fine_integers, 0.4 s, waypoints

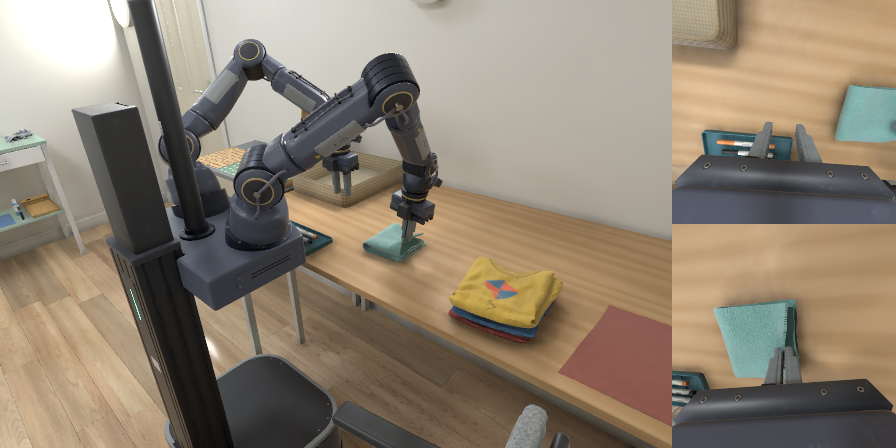R 420 -320 836, 0 18 -98, 1 -98 -19, 3. L 422 -71 912, 0 0 -100, 2 -100 0, 33. Base. Camera -445 -1000 1423, 60 67 -44, 72 -69 -8
41962,-32024,83645,-29555,-200,45,260,42207,-7113,91195,31378,265,-57,3271,0,0,0

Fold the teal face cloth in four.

41896,-32902,82042,-28535,-209,-12,0,42193,-7150,91152,31361,404,64,3271,-24,19,10
